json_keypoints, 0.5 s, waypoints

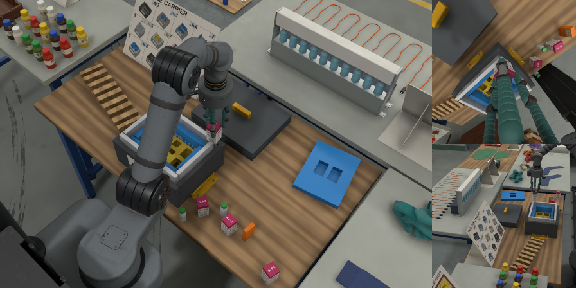R 586 136 235, 1 -1 -100, 0 -100 1, 42. Base. Camera -87 -429 1345, 45 38 -81, 66 -75 2
{"arm": {"points": [585.1, 136.2, 355.3, 586.2, 166.7, 235.1, 586.2, 104.4, 235.4]}, "base": [0.0, 0.0, 0.000]}

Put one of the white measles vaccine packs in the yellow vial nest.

{"arm": {"points": [530.4, 205.4, 355.4, 534.6, 234.3, 235.3, 526.0, 175.1, 235.6]}, "base": [0.0, 0.2, 0.000]}
